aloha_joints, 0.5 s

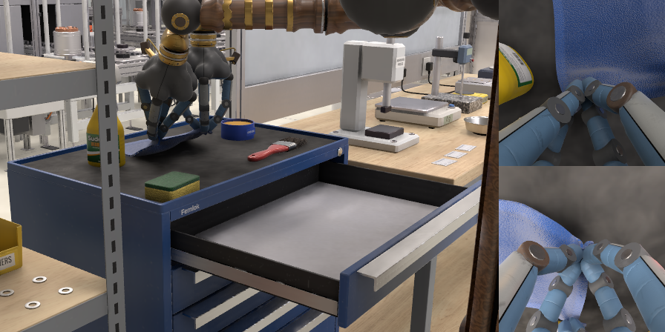R joints 35 91 -95 97 89 -85 -70, 708 -129 1028, 0 0 -100, -66 75 0, 2, tips 0 -12 179, 13 2 179, 2 9 179, -14 0 179. L joints -72 84 93 108 118 75 -101, 732 2 1032, 40 -13 -91, 41 -86 31, 4, tips 0 11 182, 6 0 182, 3 -12 182, -9 2 183. Torso joints 374. Camera -304 1051 1356, 57 -77 -27, -80 -60 1
[-1.259, 1.466, 1.625, 1.888, 2.057, 1.301, -1.763, 0.02, 0.000, 0.011, 0.182, 0.006, 0.000, 0.182, 0.003, -0.012, 0.182, -0.009, 0.002, 0.183, 0.618, 1.581, -1.664, 1.691, 1.560, -1.477, -1.219, 0.01, 0.000, -0.012, 0.179, 0.013, 0.002, 0.179, 0.002, 0.009, 0.179, -0.014, 0.000, 0.179, 0.374]

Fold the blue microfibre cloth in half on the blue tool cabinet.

[-1.259, 1.468, 1.621, 1.889, 2.052, 1.302, -1.762, 0.00, 0.000, -0.026, 0.154, -0.046, 0.000, 0.140, 0.000, 0.038, 0.141, 0.045, 0.000, 0.140, 0.617, 1.584, -1.663, 1.689, 1.565, -1.479, -1.219, 0.00, 0.000, 0.018, 0.157, -0.029, 0.000, 0.144, 0.000, -0.032, 0.143, 0.029, 0.000, 0.144, 0.373]
